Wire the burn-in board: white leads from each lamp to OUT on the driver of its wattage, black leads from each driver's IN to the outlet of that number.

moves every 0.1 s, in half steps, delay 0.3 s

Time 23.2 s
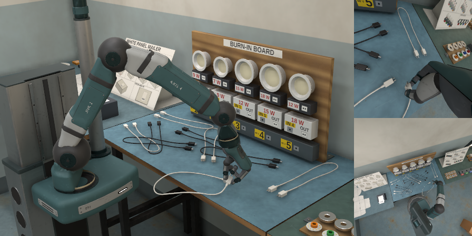C522 R534691578463591519587541473002t516535624i517560626m506545563e454584573

R506508502464432459500
R505524504463442463500
R503536503473458471500
R501544503484480486500t502515495i502482493
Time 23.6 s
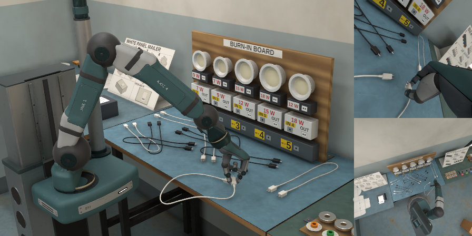C522 R537691577487599490598514514002t516535624i517560626m506545563e446580574

R500536500495494496500t502509498i501487496
Rt501506499i500490497
Rt501508498i500489497
Rt501512496i501488496
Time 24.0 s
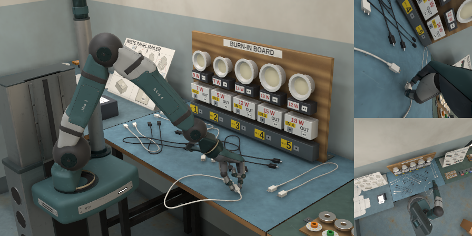C522 R538698576513595470591501542003t516535624i517560626m506545563e447581575

Rt500509497i501491497
R500502500t501510497i502489496
R500502500506506502500t500509498i501490497
R503502499518522504500t500506499i501493498
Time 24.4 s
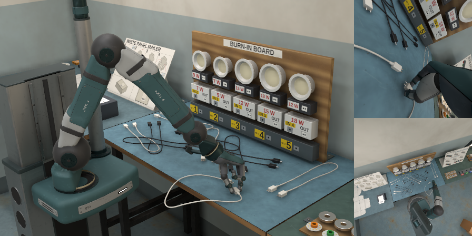C522 R538699576513595470591500542003t517534624i516559626m506545563e449582575

R504502495527536508500m500500501
R505504493531542507500t501507498
R502504494532544505500i501492498
R500504494533544504500t502508498
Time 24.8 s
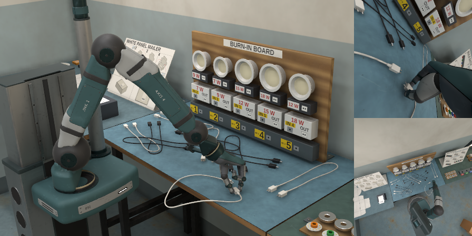C522 R539699576509597477594499533004t515533625i516559626m506545563e449582575

R500504494532546501500
R499504491532546499500
R499504491531544497500
R496506492532544495500
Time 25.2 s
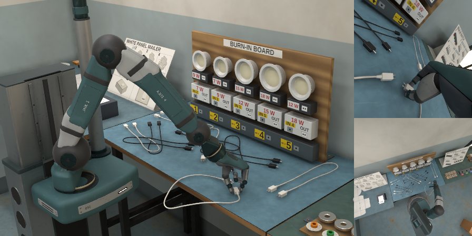C522 R539699576502600494600499507004t515533625i516559626m506545564e450582574

R496506492533544493500
R496506492532542488500t503507498
R496508494533542485500
R494508493534540483500
